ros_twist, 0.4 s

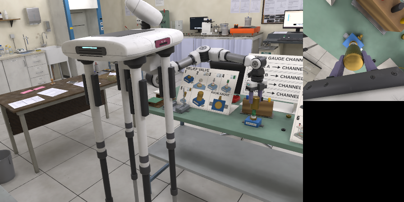R 438 -551 154, 1 0 -100, 79 -61 0, 48. Base. Camera -995 -805 696, 77 53 -35, 55 -84 -7

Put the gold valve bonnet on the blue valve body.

twist: {linear: {x: 0.001, y: 0.001, z: -0.075}, angular: {x: 0.00, y: 0.00, z: 0.04}}
gripper: {position: 0.039}
cmd_vel: {linear: {x: 0.000, y: 0.000}, angular: {z: 0.000}}
